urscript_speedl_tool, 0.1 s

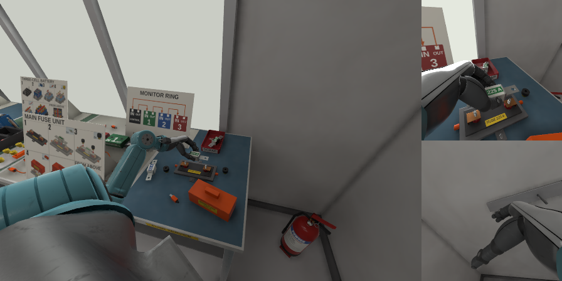R 543 204 37, 36 44 82, 91 1 -40, 96, tips 15 -12 123, 21 106 124, 4 106 125. L -72 459 485, 65 74 -17, -27 2 -96, 24, tips 15 -27 124, 21 -66 125, 4 -66 126. Base. Head 44 38. Camera 562, 0 61 79, 100 0 0

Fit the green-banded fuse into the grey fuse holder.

speedl(in_tool([0.000, 0.000, 0.000, 0.00, 0.00, 0.00]), a=5) # right
rq_move(0) # right
set_thumb([0.000, 0.000, 0.000]) # right
set_index([0.000, 0.000, 0.000]) # right
set_middle([0.000, 0.000, 0.000]) # right
speedl(in_tool([-0.042, -0.001, 0.044, 0.04, -0.08, -0.08]), a=5) # left
rq_move(231) # left
set_thumb([0.000, 0.000, 0.000]) # left
set_index([0.000, 0.000, 0.000]) # left
set_middle([0.000, 0.000, 0.000]) # left
set_base([0.000, 0.000, 0.00])
set_head([0.00, 0.00])
